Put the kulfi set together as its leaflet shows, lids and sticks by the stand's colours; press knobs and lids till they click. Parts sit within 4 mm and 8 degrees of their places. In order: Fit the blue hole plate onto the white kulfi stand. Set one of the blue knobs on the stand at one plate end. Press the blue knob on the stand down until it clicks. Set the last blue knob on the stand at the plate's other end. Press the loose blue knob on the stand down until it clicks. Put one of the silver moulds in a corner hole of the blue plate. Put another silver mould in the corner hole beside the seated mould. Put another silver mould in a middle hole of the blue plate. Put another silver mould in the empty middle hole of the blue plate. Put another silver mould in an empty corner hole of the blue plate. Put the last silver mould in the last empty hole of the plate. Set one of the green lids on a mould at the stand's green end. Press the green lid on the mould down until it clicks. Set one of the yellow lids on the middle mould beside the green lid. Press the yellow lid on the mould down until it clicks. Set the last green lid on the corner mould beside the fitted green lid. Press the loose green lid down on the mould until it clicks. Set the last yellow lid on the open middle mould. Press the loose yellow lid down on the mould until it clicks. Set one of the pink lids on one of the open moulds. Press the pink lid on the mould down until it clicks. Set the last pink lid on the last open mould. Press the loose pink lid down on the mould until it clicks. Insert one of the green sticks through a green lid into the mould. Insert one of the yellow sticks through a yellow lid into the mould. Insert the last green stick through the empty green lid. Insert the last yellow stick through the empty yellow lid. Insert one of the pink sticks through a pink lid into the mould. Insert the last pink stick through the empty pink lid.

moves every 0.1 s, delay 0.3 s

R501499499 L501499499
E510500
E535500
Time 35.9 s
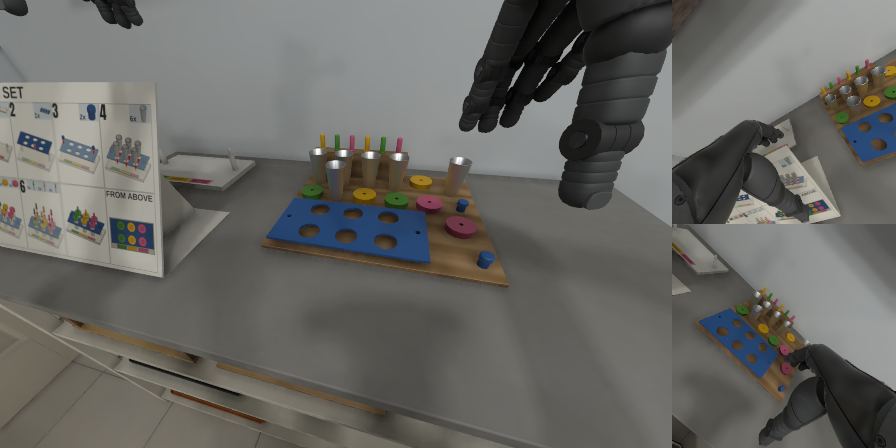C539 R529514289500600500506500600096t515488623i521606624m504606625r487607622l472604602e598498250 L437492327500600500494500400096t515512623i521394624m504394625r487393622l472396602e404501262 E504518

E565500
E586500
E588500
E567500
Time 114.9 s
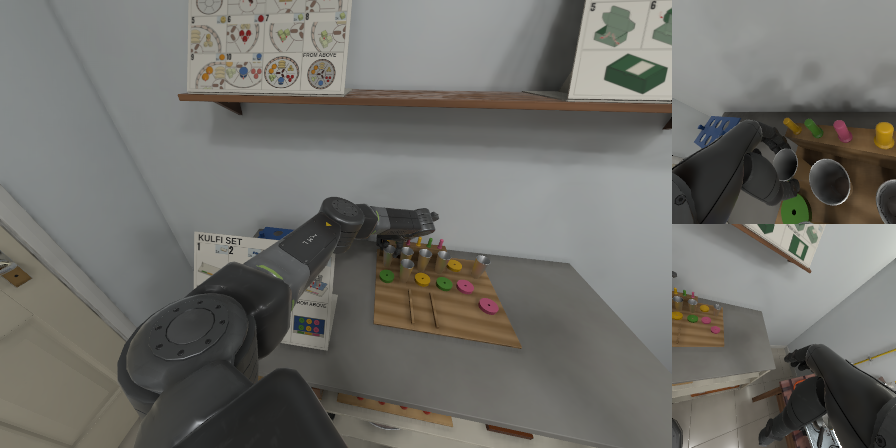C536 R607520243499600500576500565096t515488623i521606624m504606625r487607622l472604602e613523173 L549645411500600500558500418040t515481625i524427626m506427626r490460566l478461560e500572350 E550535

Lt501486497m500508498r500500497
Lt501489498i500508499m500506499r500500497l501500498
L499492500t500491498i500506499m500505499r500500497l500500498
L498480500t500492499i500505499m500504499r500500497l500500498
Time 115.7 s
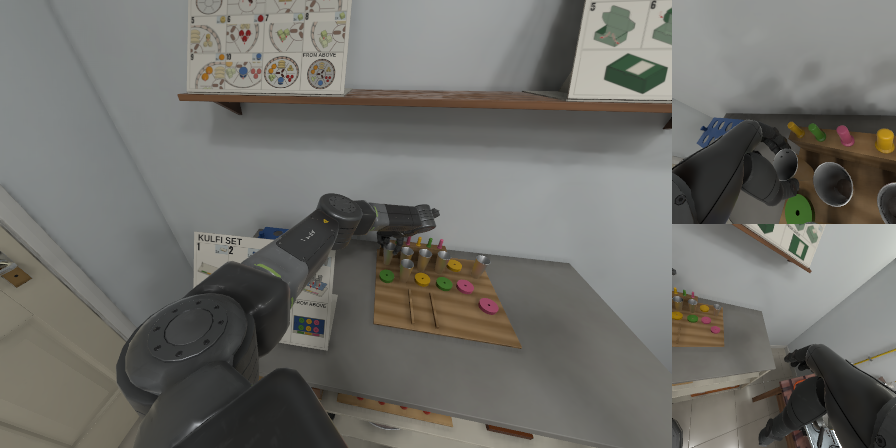C536 R607520243499600500576500565096t515488623i521606624m504606625r487607622l472604602e613523173 L549640411500600501558500418038t515481624i524428625m507428625r490460559l479461554e498570350 E550535

L459460511t500491499e461476508
L456465512t500490498i500505499r500499500l500499500
L452471513m500504499r500499498l500499499
L449477514l500499498
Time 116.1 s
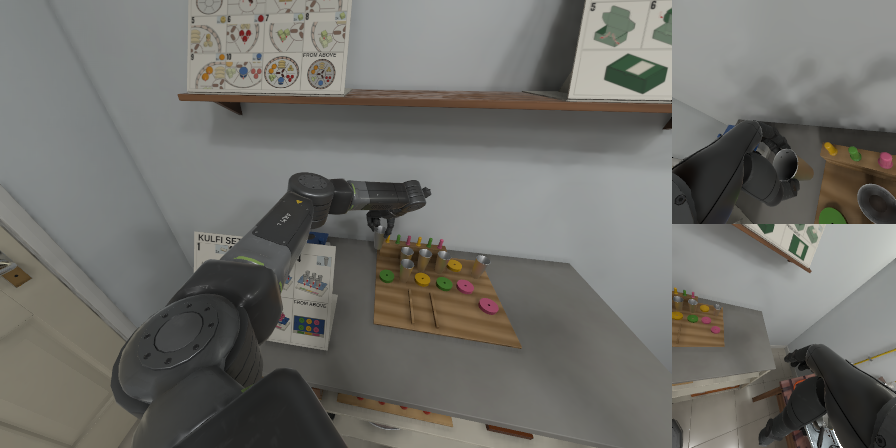C536 R607520243499600500576500565096t515488623i521606624m504606625r487607622l472604602e613523173 L537622414500600501558501418038t515481624i524428625m506428625r490458558l479460553e485560356 E550535

L446482515
L444487515t501490499
L445491514
L444494515
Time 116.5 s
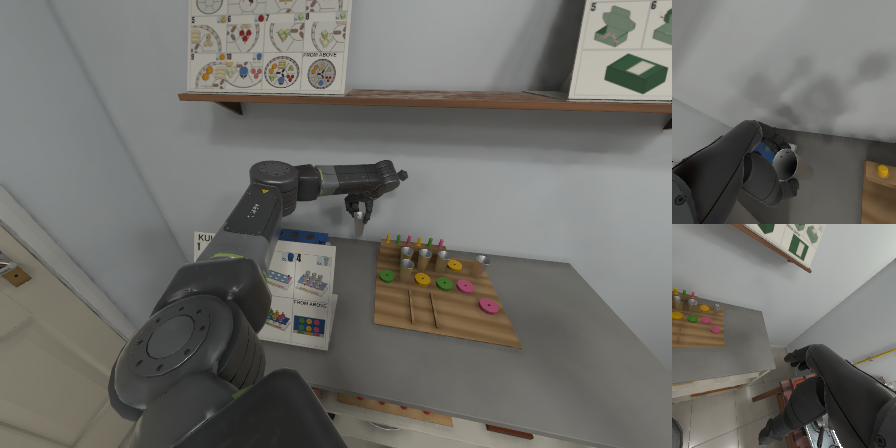C536 R607520243499600500576500565096t515488623i521606624m504606625r487607622l472604602e613523173 L514611421500600501558500418038t515481624i524428625m507428625r490457557l478458551e462554357 E550535

L444496515e466499493
L445498515
L444499515t501492499
L444500514m500503500
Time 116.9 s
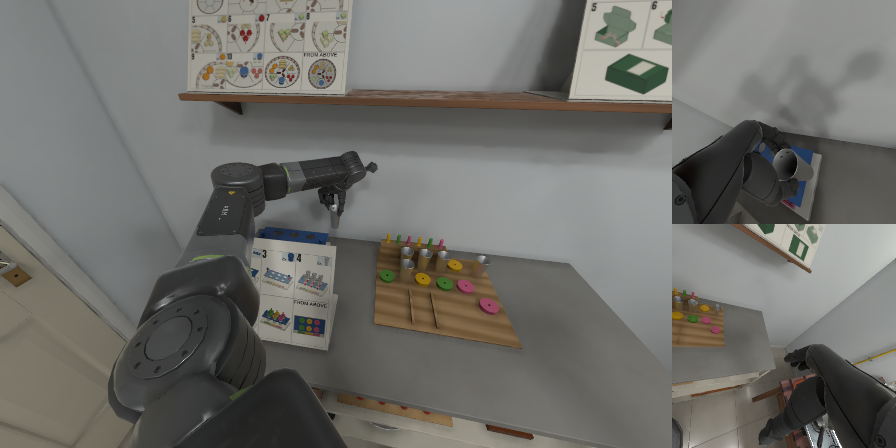C536 R608520243499600500576500565096t515488623i521606624m504606625r487607622l472604602e613523173 L495609426500600500558500418038t515481624i524428625m507428625r490457557l478458551e450554355 E550535

L443501514t501493499i499504500l501500501
L444502514r500500501l501501501
L446504515
L446506515t501494499r500501501l500501501
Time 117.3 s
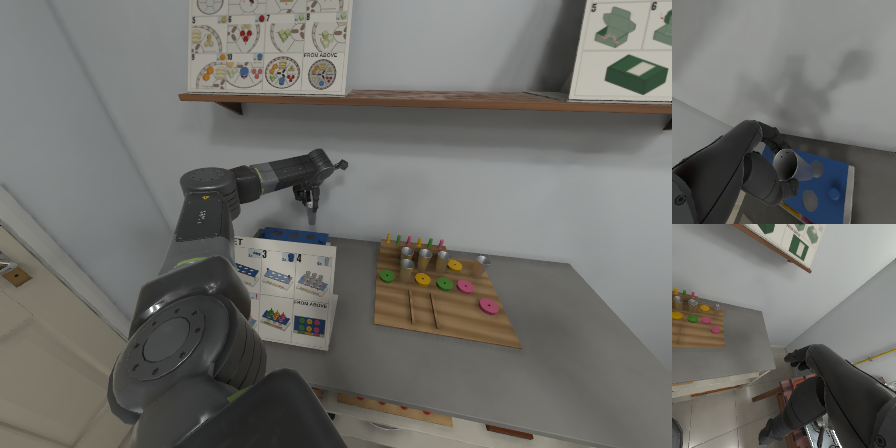C536 R608520243500600500576500565096t515488623i521606624m504606625r487607622l472604602e613523173 L472610433500600500557500418038t515481624i524428625m507428626r490457557l478458551e437555351 E550535

L449509513t501495499i500503499m500502499r500501502l500500502
L455511512t500496499r500501503l500501502
L465513509t500497500m500501500l501501502
L477514506t500493499m500502499r500500502
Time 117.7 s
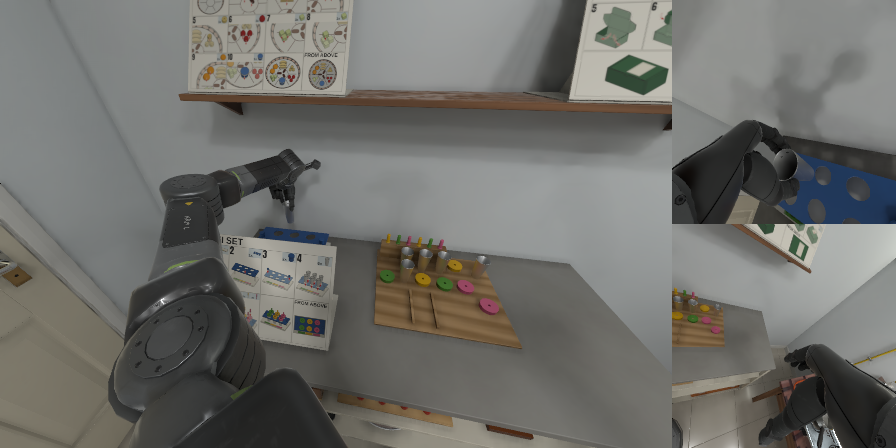C536 R608520243500600500576500565096t515488623i521606624m504606625r487607622l472604602e614524173 L450612439500600500557500418038t515481624i524428626m507428626r490458558l478459553e430557347 E550535

L488513502t501489499i499505499m499504499r500500499
L496510500r500499498l500499498
L500507499m500504499r500499497
L501504499t500492499l500499498
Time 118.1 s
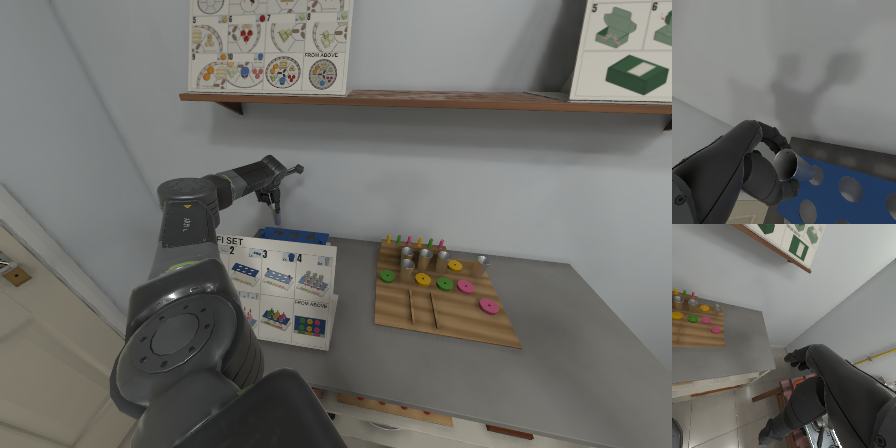C536 R608520243500600500576500565096t515488623i521606624m504606625r487607622l472604602e614524172 L437618442500600500557500418038t515481624i524428625m507428625r490459561l479460555e428558346 E550535

L501502499t500493499m500503499r500499498
L501501499t500494499i500504499r500500499
Lm500502500r500500501
L500499499t500494499l500500501
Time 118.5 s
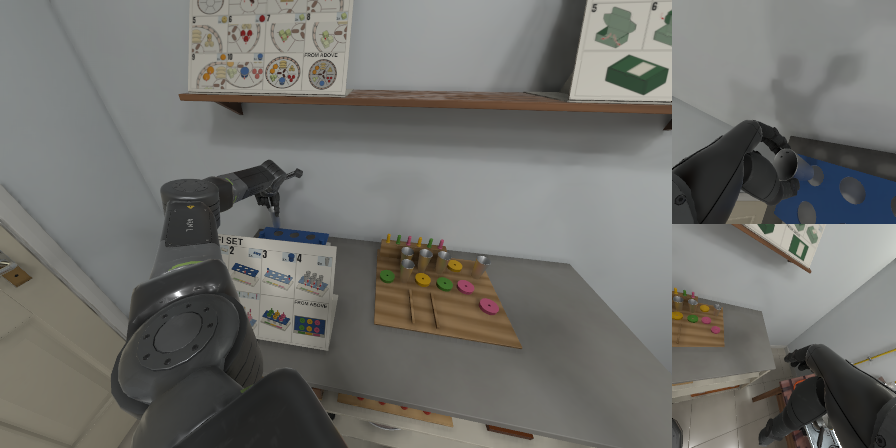C536 R608520243500600500576500565096t515488623i521606624m504606625r487607622l472604602e614524172 L436621442500600500558500418038t515481625i524428625m506428625r490458558l478459553e428559346 E550535

Lt500492499
Lm500503499
hold
Lt501493499
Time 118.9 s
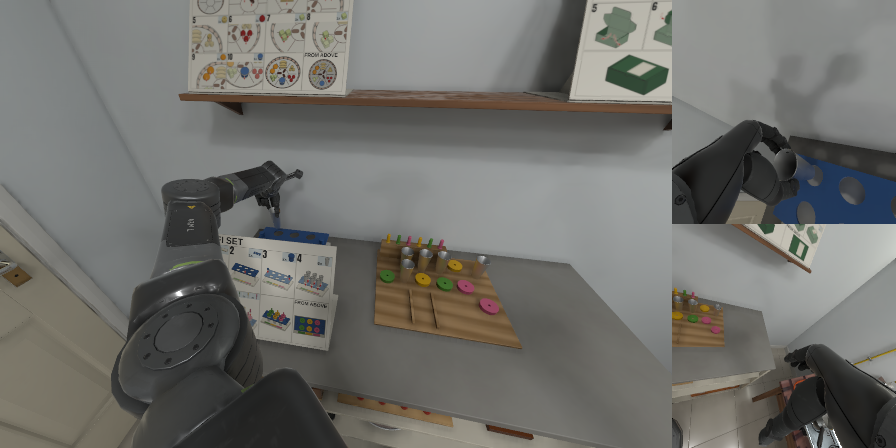C536 R608520243500600500576500565096t515488623i521606624m504606625r487607622l472604602e614524172 L436622442500600500558500418038t515481624i524428625m506428626r490458558l478459553e429559347 E550535

hold
L501498499
L502498499
hold
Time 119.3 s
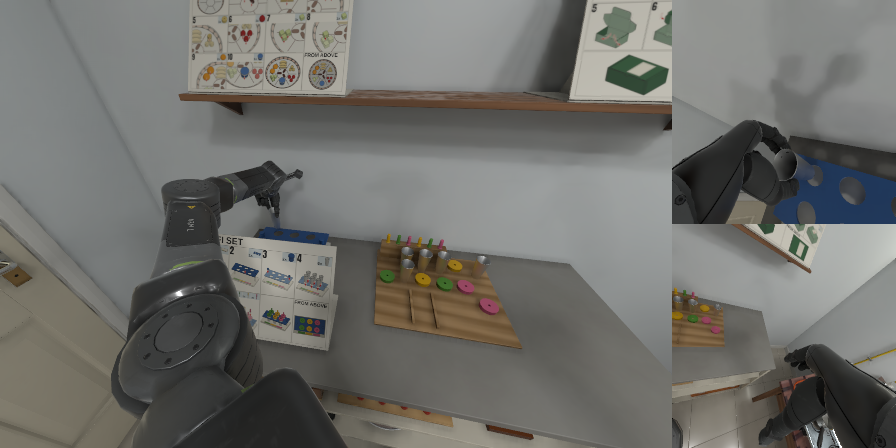C536 R608520243500600500576500565096t515488623i521606624m504606625r487607622l472604602e614524173 L436622443500600500558500418038t515481624i524428625m506428626r490458559l478459553e429559347 E550535

hold
hold
L501509498
L502521498
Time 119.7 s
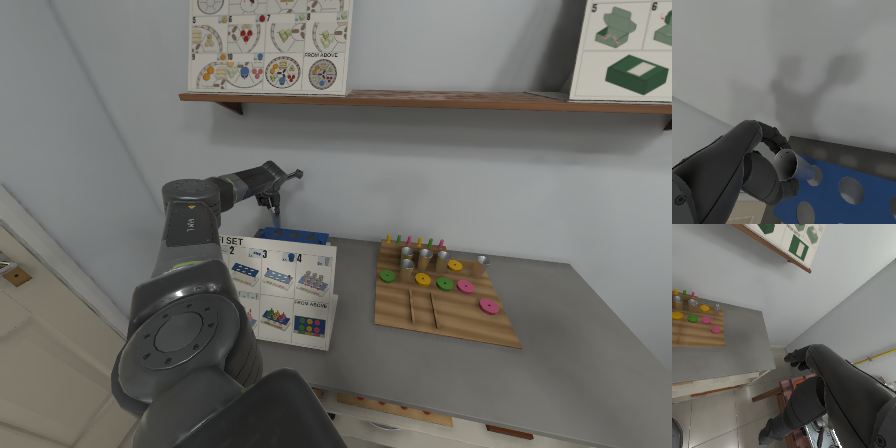C536 R608520243500600500576500565096t515488623i521606624m504606625r487607622l472604602e614524173 L437622443500600500558500418038t515481624i524428625m506428626r490458559l478459553e429559347 E550535

L502531499
L501533499e512505507
L501529499
L500522499
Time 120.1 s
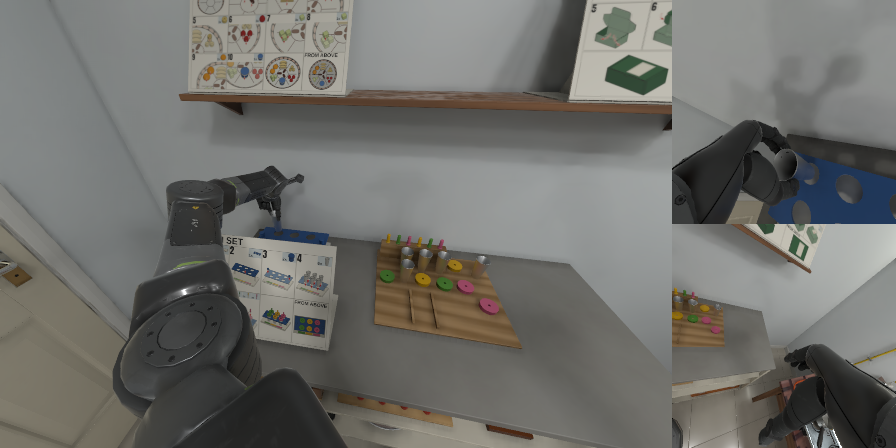C536 R608520243500600500576500565096t515488623i521606624m504606625r487607622l472604602e614524173 L437630442500600500558500418038t515481624i524428625m506428625r490458559l478459553e431561348 E550535

L501518499
L500513499
L501506499
hold
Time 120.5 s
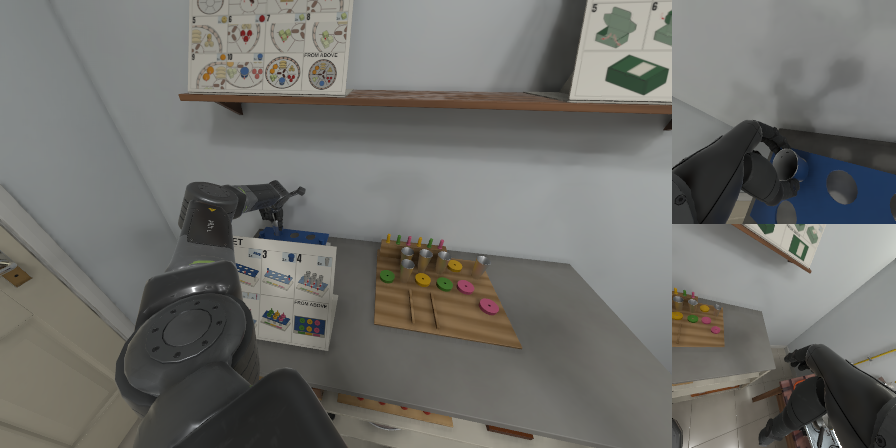C536 R608520243500600500576500565096t515488623i521606624m504606625r487607622l472604602e613524172 L437641442500600500558500418038t515481624i524428625m506428625r490458559l478459553e435563349 E550535

hold
Lt500494499i499503500m500502500r500500499l500500499
Lt500498500i500501500m500501500r500500499l500500499
Lt500501500i500499500m500499500r500500501l500500501
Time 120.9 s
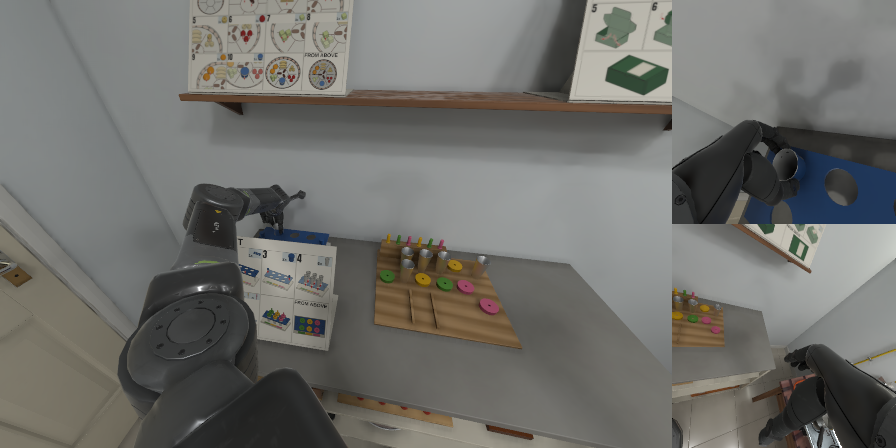C536 R608520243500600500576500565096t515488623i521606624m504606625r487607622l472604602e614524172 L437643442500600500558500418038t515481624i524428625m506428625r490458559l478459553e436564350 E550535

Lt500502500m500499500r500500501l500500501
Lt500502500i500498500m500498500
L500499498t500502500i500498500m500497500
Lt500504500i500495500m500494500r500500501l500500501
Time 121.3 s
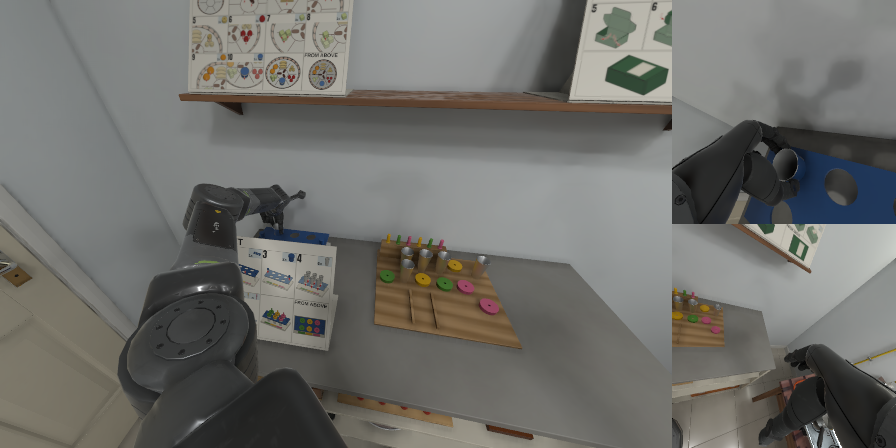C536 R608520243500600500576500565096t515488623i521606624m504606625r487607622l472604602e614524172 L437643442500600500558500418040t515482625i524426625m506427626r490458559l478459553e436564350 E550535

Lt500503500r500500502l501501503
Lr499500503l501501503
hold
L500496499r500500502l500500502
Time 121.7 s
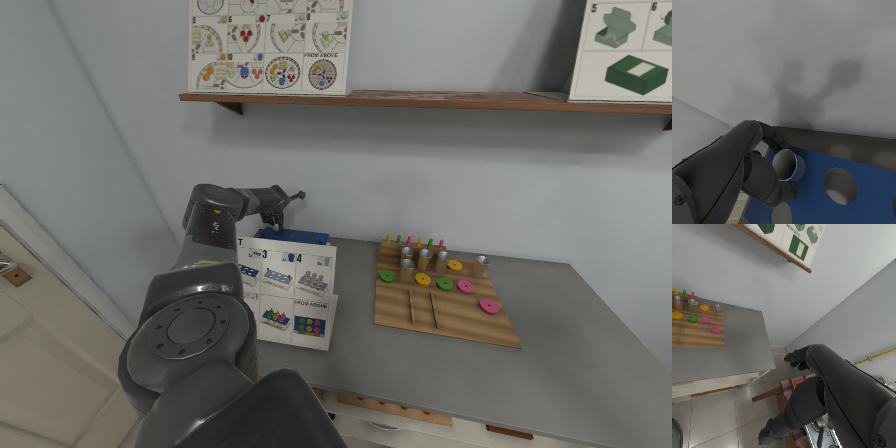C536 R608520243500600500576500565096t515488623i521606624m504606625r487607622l472604602e613524172 L437643442500600500558500418048t515485625i524423625m507422626r490458560l478459554e436564350 E550535

L501486499r500500502
L503474499t500502500i500497500m500498500l500500502
L513467496500504500500m500497500r500501501
L525467492500509500500r500501501
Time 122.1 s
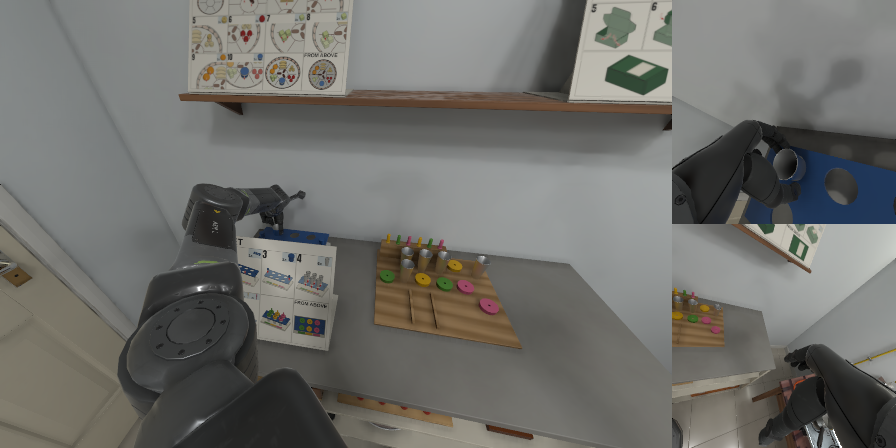C536 R608520243500600500576500565096t515488623i521606624m504606625r487607622l472604602e613524172 L437642442500600500558500418051t515486625i524421625m507420626r490458563l478460557e435564350 E550535

L540478487500514500500r500501501l501501501
L550490485500517500500r500501501
L555497484500519500500r500501501
L556498484500520500500r500501501
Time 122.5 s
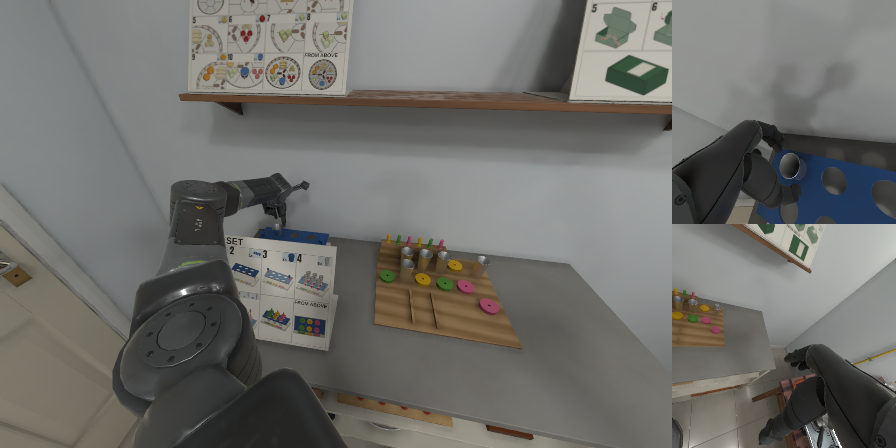C536 R608520243500600500576500565096t515488623i521606624m504606625r487607622l472604602e614524172 L444630441500600501551500414055t515488625i524418625m507418626r490459564l478460559e430560347 E550535

L557498484500520500500
L556498484500519500500
L556497484500519500500e511497507
L556497483499520500500e514496507
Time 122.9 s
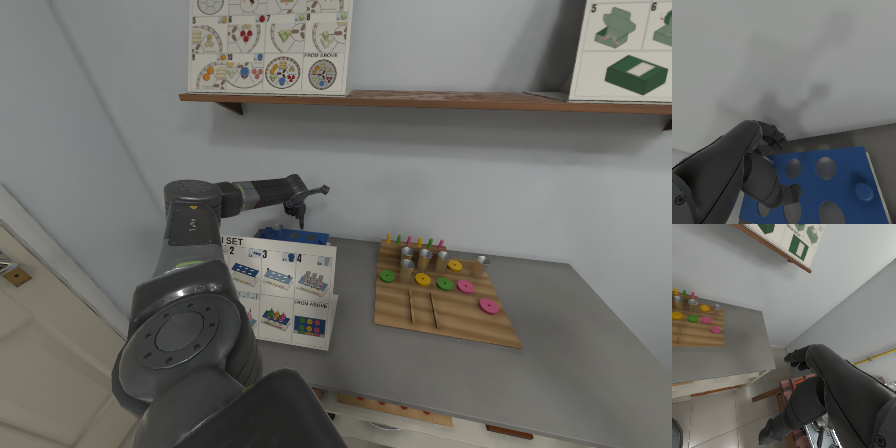C536 R608520243500600500576500565096t515488623i521606624m504606625r487607622l472604602e613524173 L466629435500600501526501403055t515488625i524418625m507418626r490460566l479461560e429560347 E550535

L556496484499519500500e517497508
L556497484500519499500e519499508
L557497484500520499500e521499508
L555497483500520500500e522499508
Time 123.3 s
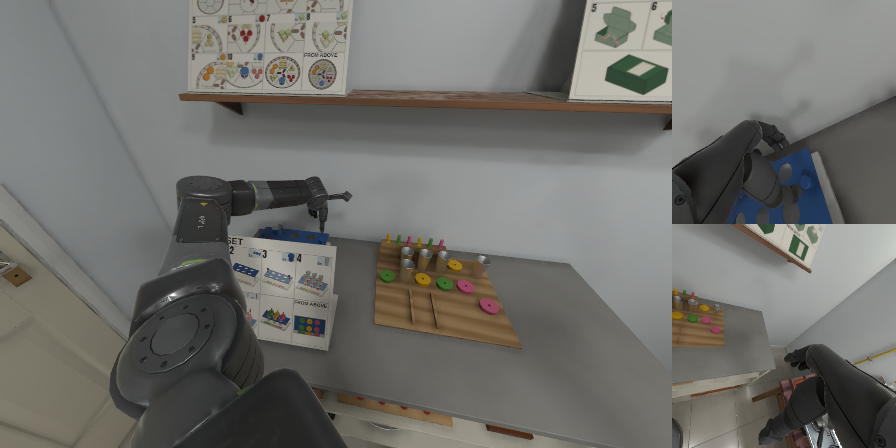C536 R608520243500600500576500565096t515488623i521606624m504606625r487607622l472604602e613523173 L488628429500600500499500400055t515488625i524418625m507418626r490460566l479461560e433559349 E550535

L556497483500520500500e526499509
L555497484500519500500
L555497484500519499500
L556497483500519499500
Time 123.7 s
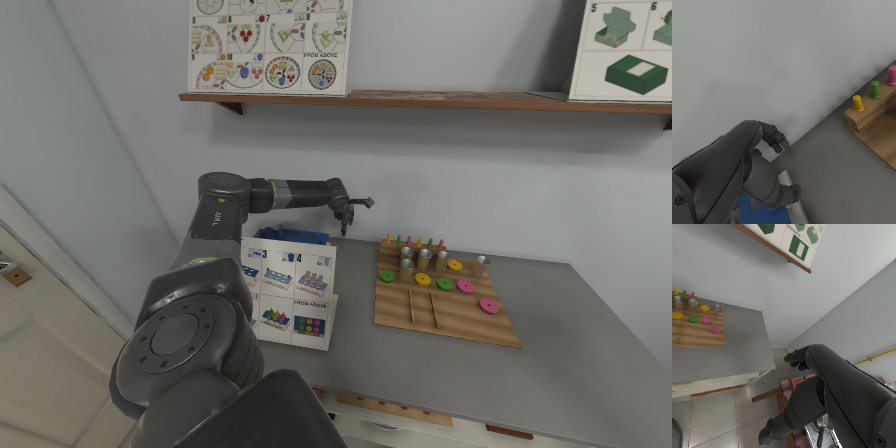C536 R608520243500600500576500565096t515488623i521606624m504606625r487607622l472604602e613523173 L511628423500600500471500404055t515488625i524418625m507418626r490460566l479461560e442558353 E550535

L555497483500519500500
L555496484501519500500
L555497484501520500500e540500503
L553498484500519499500
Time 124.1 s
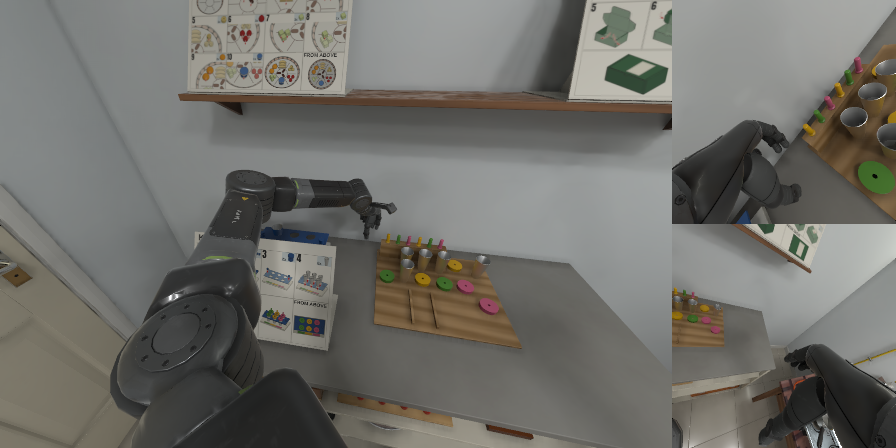C536 R608520243500600500576500565096t515488623i521606624m504606625r487607622l472604602e613523173 L534627417500600500447500415055t515488625i524418625m507418626r490460566l479461560e454558356 E550535

L547498486500518499500
L536502488500515500500
L524505492501509500500
L515510494500504500500
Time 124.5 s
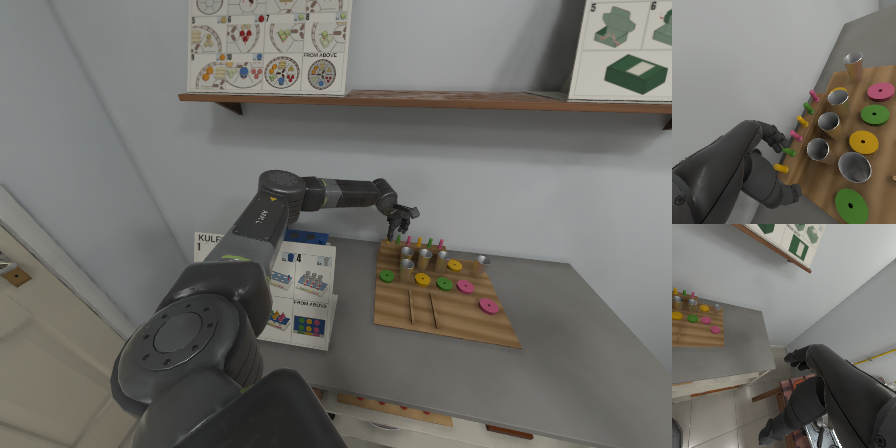C536 R607520243500600500576500565096t515488623i521606624m504606625r487607622l472604602e613523173 L556627411500600500426500433055t515488625i524418625m507418626r490460566l479461560e469559357 E550535

L507510497
L502508499
L500505499501500499500
L499504499
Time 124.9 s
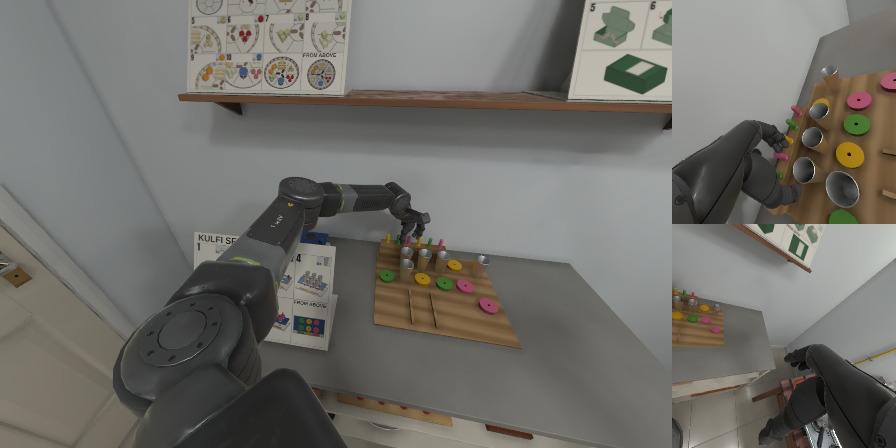C536 R607520243499600500576500565096t515488623i521606624m504606625r487607622l472604602e613523173 L565630408499600500419499442055t515488625i524418625m507418626r490460566l479461560e479563356 E550535

L499502499
hold
L500499499
hold
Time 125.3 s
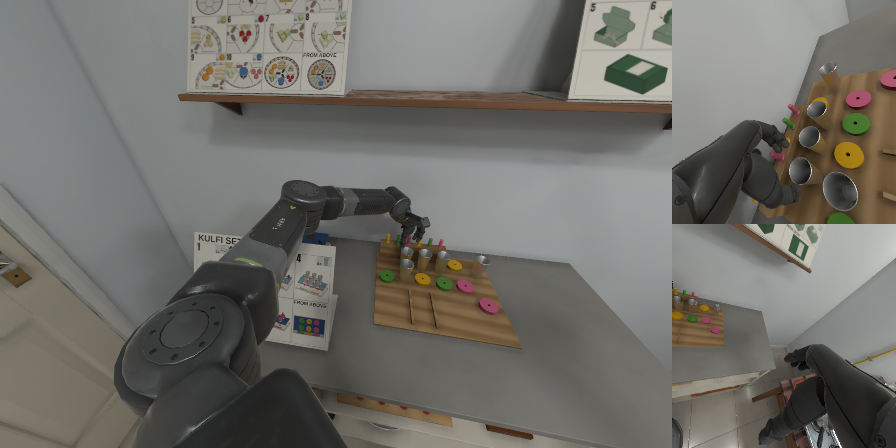C536 R607520243499600500576500565096t515488623i521606624m504606625r487607622l472604602e613523173 L566632408500600500419500442055t515488625i524418625m507418626r490460566l479461560e480564356 E550535

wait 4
L498499499
hold
hold
hold
L499507498
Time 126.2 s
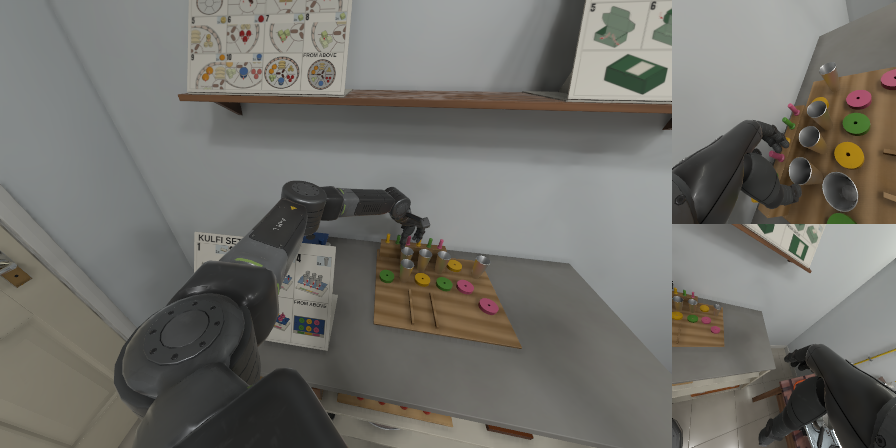C536 R607520243499600500576500565096t515488623i521606624m504606625r487607622l472604602e613523173 L566633408500600500419500442055t515488625i524418625m507418626r490460566l479461560e480565356 E550535

L498516498
L498522498
L498523499t500497500i500503500m500503500
L499519499t500495500i500505500m500506500
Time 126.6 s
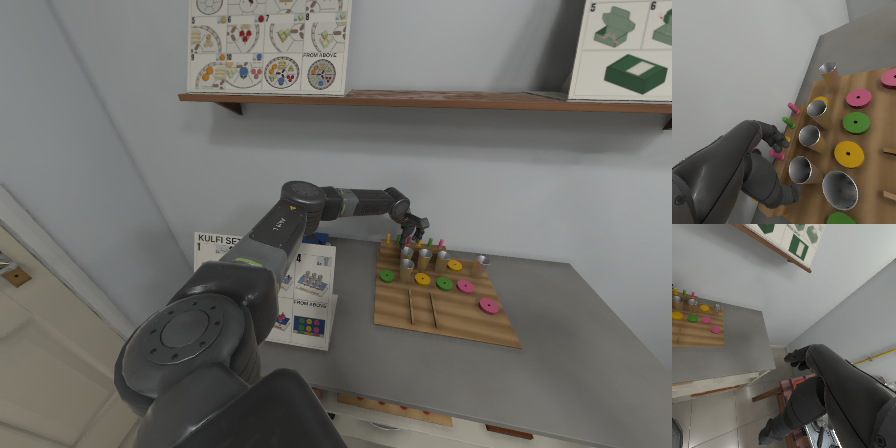C536 R607520243499600500576500565096t515488623i521606624m504606625r487607622l472604602e613523173 L565634408500600500419500442055t515488625i524418625m507418626r490460566l479461560e480565356 E550535

L499515499i500505500
L500507499500500500500t500496500i500505500m500506500
Lt500496500i500505500m500505500
Lt500496500
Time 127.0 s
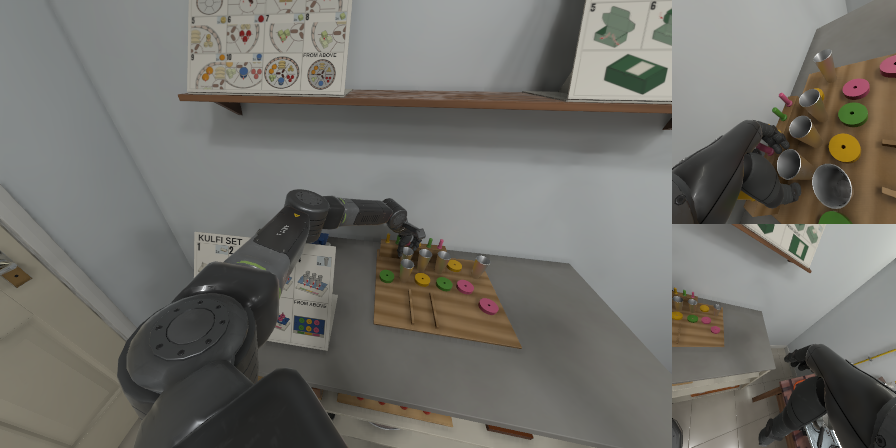C536 R607520243499600500576500565096t515488623i521606624m504606625r487607622l472604602e613523173 L565644408500600500419500442048t515485625i524422625m507422626r490460566l479461560e482571355 E550535

Lt500498500i500501500m500502499
Lt501491498i499504499m500505498r500499498l500500498
L499499499t501483496i499508498m499508497r500500497
Lr500500497l501500497
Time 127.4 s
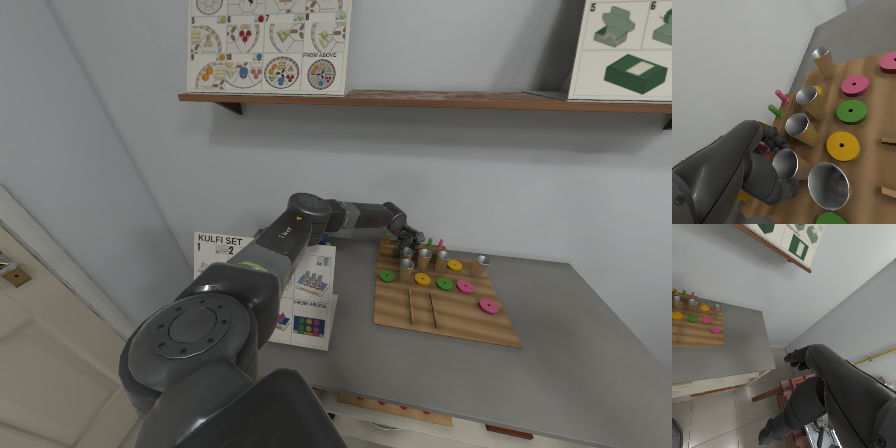C536 R607520243499600500576500565096t515488623i521606624m504606625r487607622l472604602e613523173 L565645408500600500418500442040t515482625i524426626m507427626r490460566l479461560e482571355 E550535

Li499509499m500509498r500500497
Lt501486497m500508498r500500497l501499497
L500491499t501487498i499508499r500500497
L500478499t501487498i499507499m500507499r500500497l500500498e498485503
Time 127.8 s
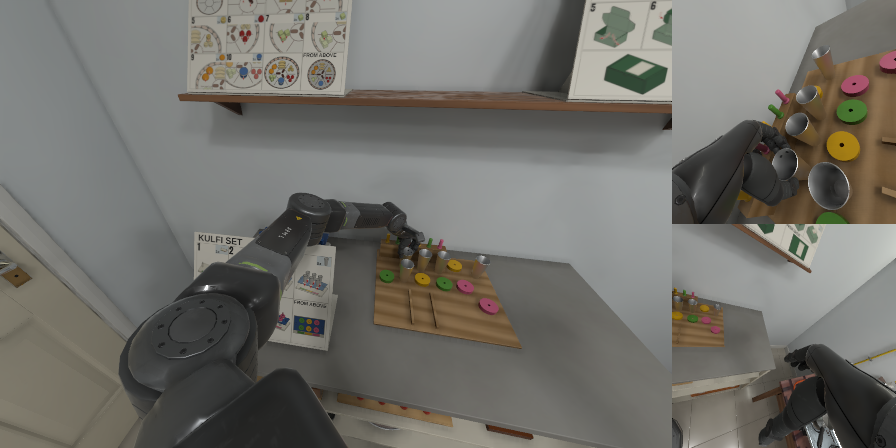C536 R607520243499600500576500565096t515488623i521606624m504606625r487607622l472604602e613523173 L565645408500600500418500442037t515479624i524427625m506428625r490460563l479461558e482571355 E550535

L498463500t501489499i499506499m500506499r500499497l500500498
L493451500t500490499i500505499m500505499l500500498
L485449500500498500500t500492499i500504499m500504499r500499498l500499498
L477452502500495500500t500494499i500503499m500503499r500499499
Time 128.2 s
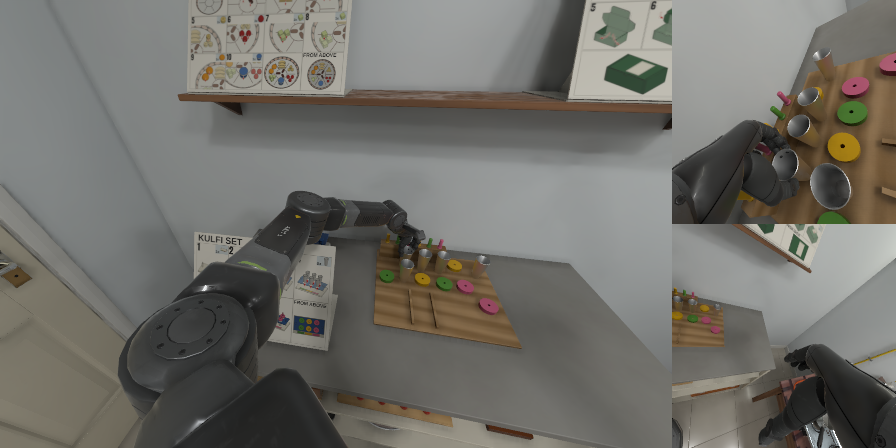C536 R607520243499600500576500565096t515488623i521606624m504606625r487607622l472604602e613523173 L565642408500600500419500442037t515480624i524428626m506428625r490460560l479460554e482569355 E550535

L469464503499490500500t500496499i500502499m500502499l500499500
L464475504499485500500i500501500r500499502l500500501
L459485504500481500500t500494499i500502500l500500502
L455492505500480501500t500490499i499504500m500504499e466491497
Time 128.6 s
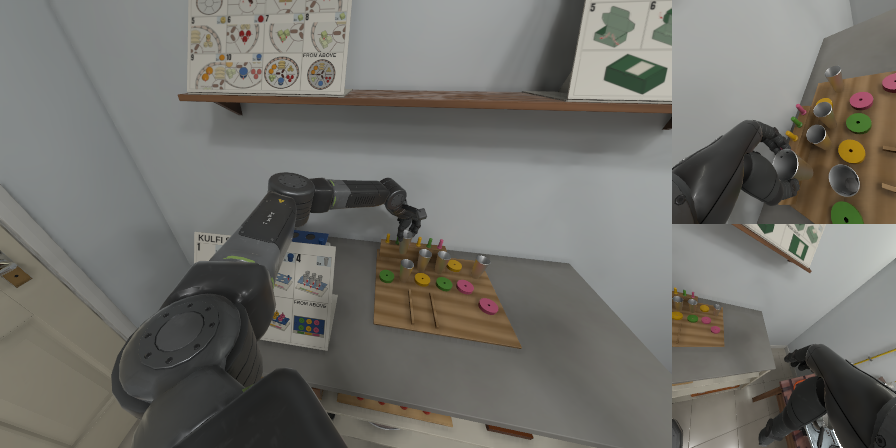C536 R607520243499600500576500565096t515488623i521606624m504606625r487607622l472604602e613523173 L560623409500600501420500440038t515481625i524428625m506428626r490459557l479460552e473559357 E550535

L450495506500480501500t501489498i499505499m500505499r499500499l500499499e466493496
L448497506499480500500t501489498i499506499m500506499r499499498
L448498506500480500500t501490499r500499498l500499498
L447499506500480500500t500491499m500505499r500499498
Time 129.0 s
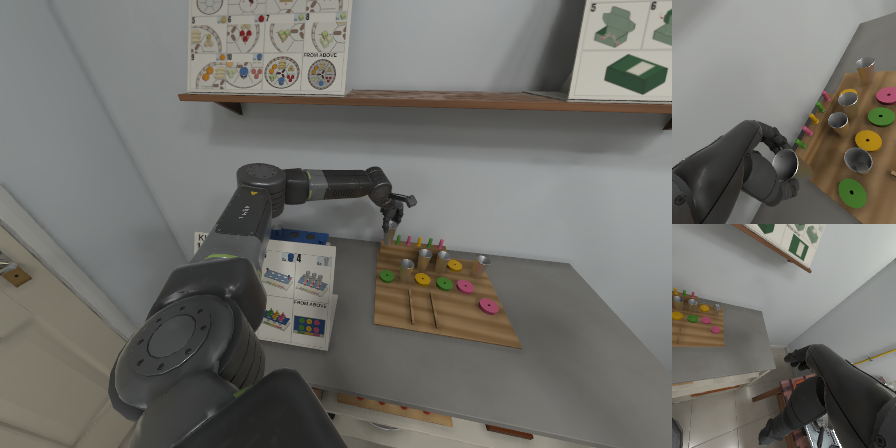C536 R607520243499600500576500565096t515488623i521606624m504606625r487607622l472604602e613523173 L544616411500600500437500422038t515481624i524427625m506428625r490458559l478459554e459555357 E550535

L448498506500480500500t500492499i500505499
L448498506499480500500t500493499i500504499m500504499
L448498506500480501500t500494499i500503499m500503499r500501501l501501501
L447499506500480501500t500495499r500501502
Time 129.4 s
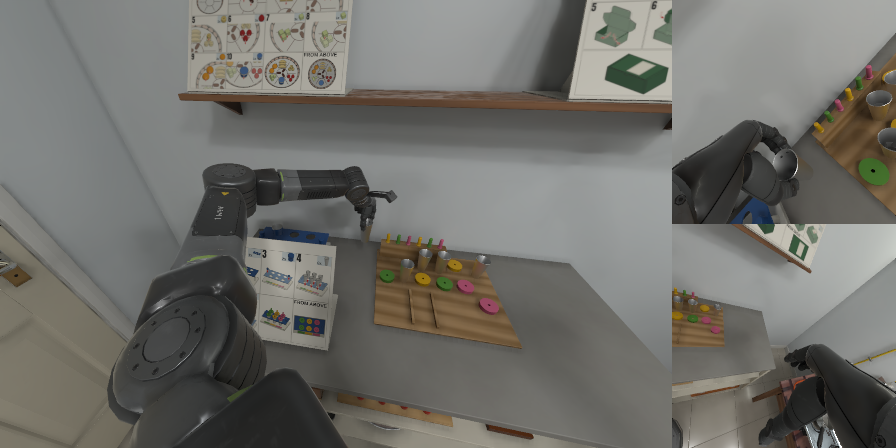C536 R608520243500600500576500565096t515488623i521606624m504606625r487607622l472604602e613523173 L523616414500600500462500408038t515481624i524428625m506428626r490457557l478458552e444554353 E550535

L448499506500480501500i499502500m500502499r500501502l501501502
L448499506500480500500t501492499i499503500m500503499
L449499506500480500500t501490499i499504500m500504499
L448498506500480500500t501489499i500505499m500505499r500499499l500499499
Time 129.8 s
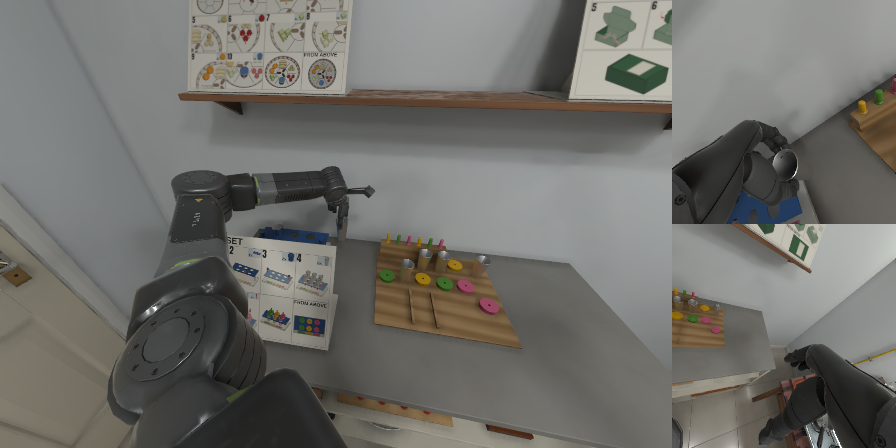C536 R608520243499600500576500565096t515488623i521606624m504606625r487607622l472604602e613523173 L499615417500600500493500400038t514482624i524428625m506428625r490458558l478459552e430557347 E550535

L448498506500480501500t500490499r500499498l500499498
L449498506500481501500t500492499m500504499
L448499506499480501500t500494499i499503499
L448499506500480500500t500495499m500503499r500501501l501501501
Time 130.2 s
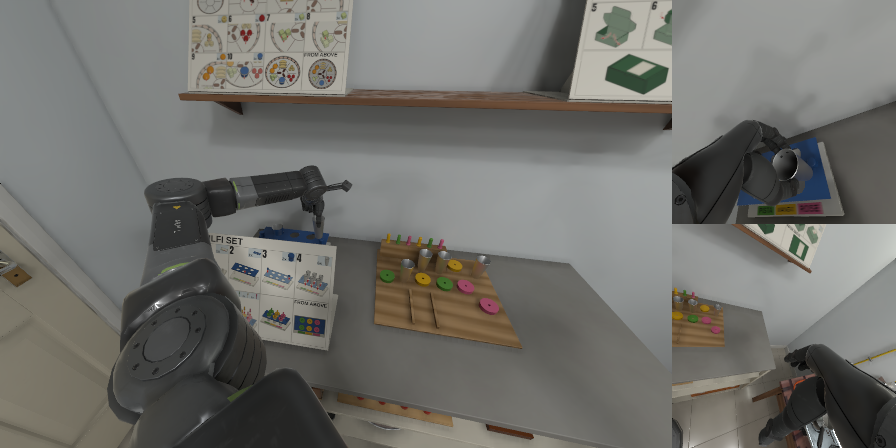C536 R608520243500600500576500565096t515488623i521606624m504606625r487607622l472604602e613523173 L480615419501600500518500402038t515481624i524428626m506428626r490458558l478459553e423558344 E550535

L448498506500480500500i499502500m500502499r500501502l501501502
L448498507500480500500r500501503
L453499506500480501500t501491499i500504500m500504500r500500501
L461501505500482501500t501490499i500505499m500505499r500499499l500500499
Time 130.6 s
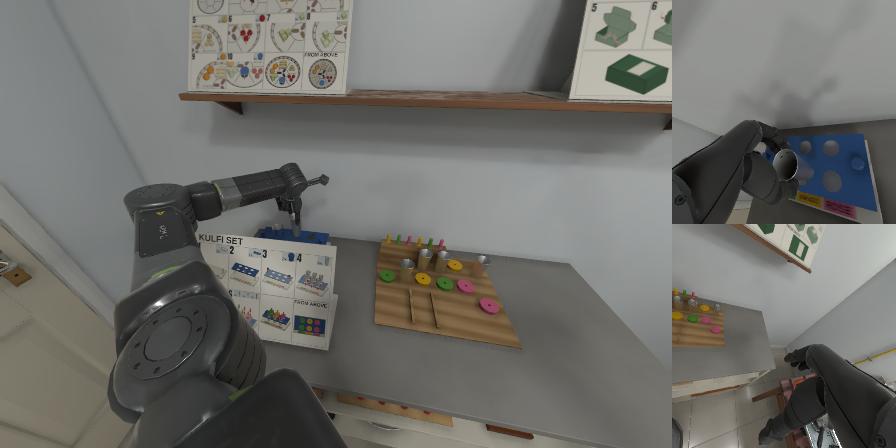C536 R608520243500600500576500565096t515488623i521606624m504606625r487607622l472604602e613523173 L459615422500600500544500410038t514481625i524428625m507428625r490458557l478459552e418559339 E550535

L472504503500487501500r500499498l500499499
L481509502500493500500t501493499m500504499l500499499
L489511501t500494499i499503499m500503499
L495509500t500495499r500501501l500501501
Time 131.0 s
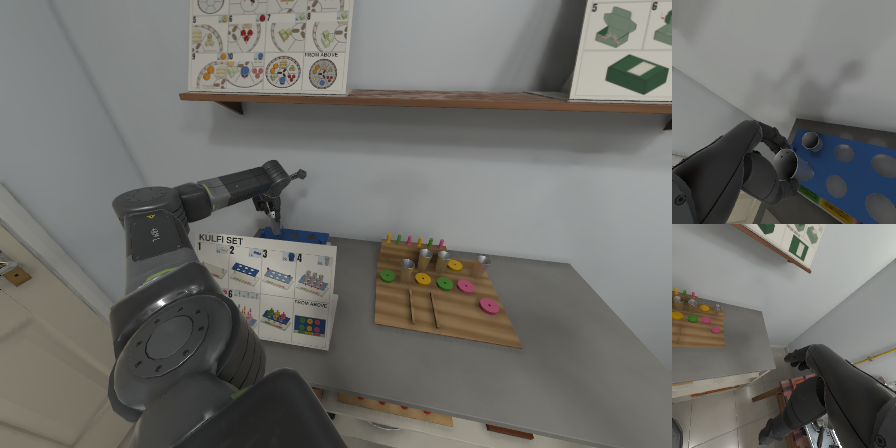C536 R608520243500600500576500565096t515488623i521606624m504606625r487607622l472604602e614523173 L440616424500600500567500426038t515481624i524428626m507428626r490458559l479459553e416559337 E550535

L500506499t500495499i500502500m500502499r500501502
L501504499t500493499i500503500m500503499l501501502
L501503499t501491499i500504500m500504499l501500500
Lt501490499r499499499l500499499
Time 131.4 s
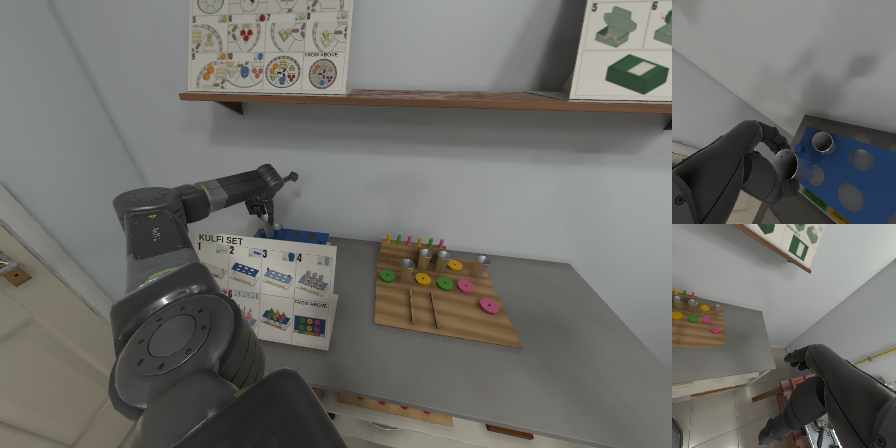C536 R608520243500600500576500565096t515488623i521606624m504606625r487607622l472604602e614523173 L434620425500600500571499430038t515481624i524428625m507428626r490458558l478459552e415559337 E550535

Lt501491499r499499498
Lt500493499l500499499
Lt500494499i499504499m500503499
Lt500495499i499503499r500500501l501501501
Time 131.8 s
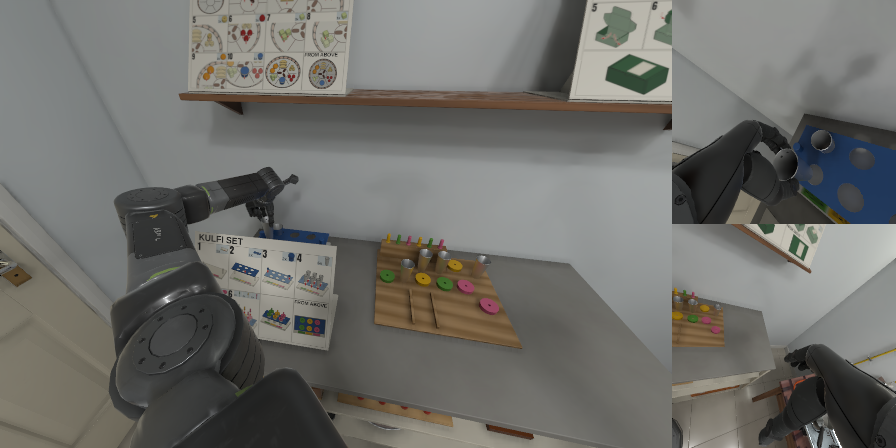C536 R608520243500600500576500565096t515488623i521606624m504606625r487607622l472604602e614523173 L434622425500600500571500430038t515481624i524428626m507428625r490458559l479459553e415559337 E550535

Lt500496499r500501502
Lt500495500l500501502
Lt501491499i500504500m499504500l500500501
L502499500t501488498i500505499m499504499r500499499l500499499
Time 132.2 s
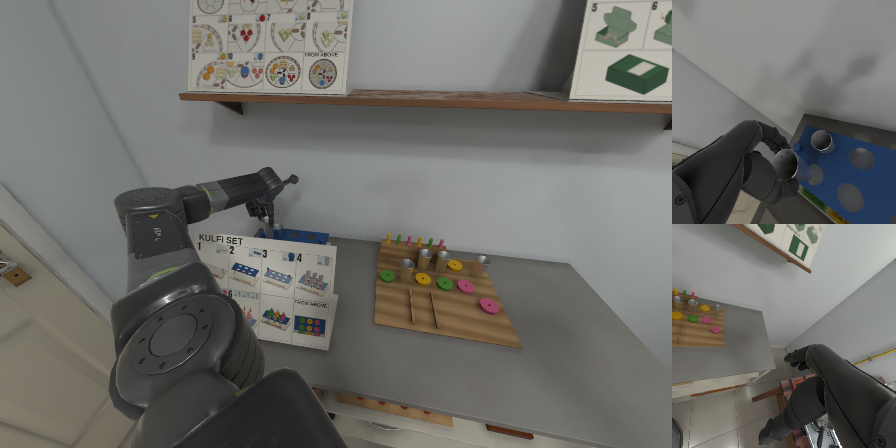C536 R608520243500600500576500565096t515488623i521606624m504606625r487607622l472604602e614523173 L434622425500600500571500430038t515481624i524428625m507428625r490458558l479459553e416559337 E550535

Lt501489498r500499498l501499498
L502499499t500492499i499504499m500504499r500499498
Lt500494499m500503499
hold
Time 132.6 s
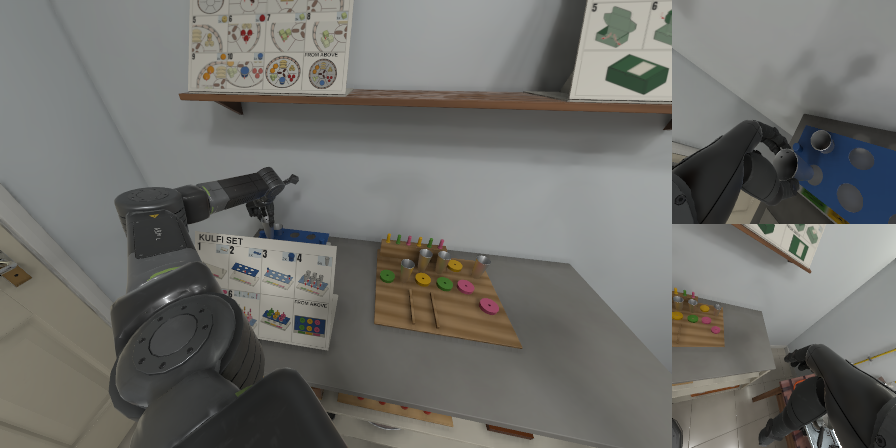C536 R608520243500600500576500565096t515488623i521606624m504606625r487607622l472604602e614523173 L434622425500600500571500430037t515480624i524428625m506428626r490458559l478459553e416559338 E550535

Lr500501501l500500501
L501500499t500493499
L500510499t500492499
L500522499m500504499r500499499l500500499
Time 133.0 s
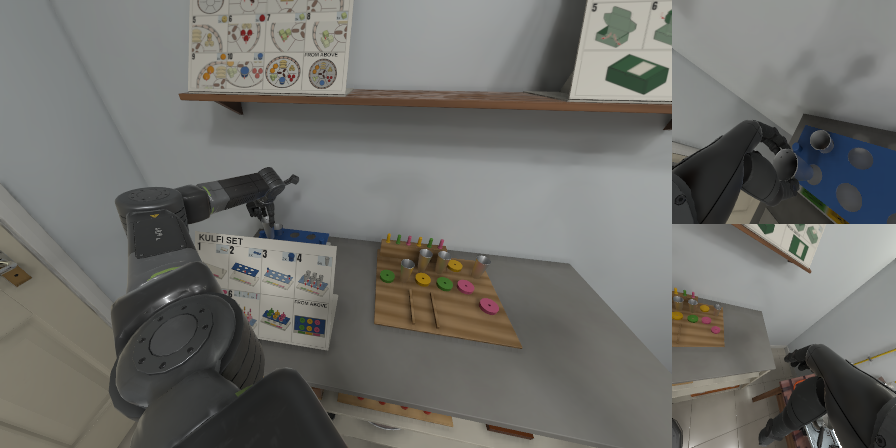C536 R608520243500600500576500565096t515488623i521606624m504606625r487607622l472604602e614523173 L434622425500600500571500430038t515481624i523428625m506428625r490457558l479459552e416559338 E550535

L499531499
L500535499
L500532499
L501525499
